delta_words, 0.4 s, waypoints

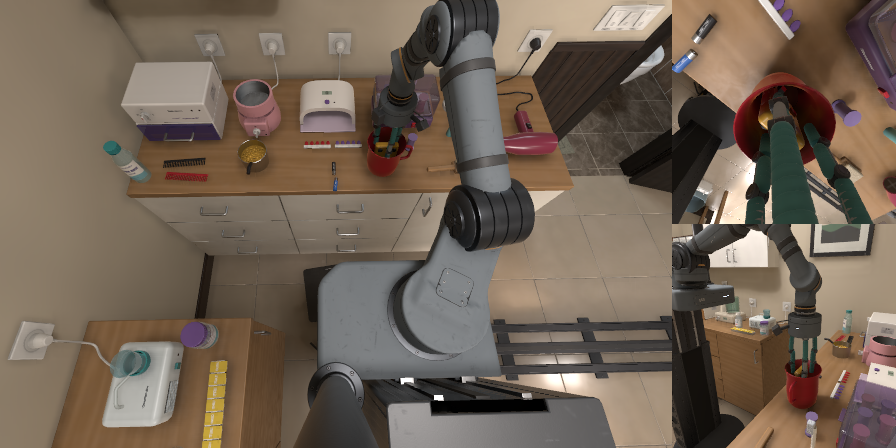R 163 782 616, -1 100 1, -2 -1 100, 58. Base. Camera 902, 0 92 40, 100 0 0

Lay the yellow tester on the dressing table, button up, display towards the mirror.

R right 0 close 36 B500500500
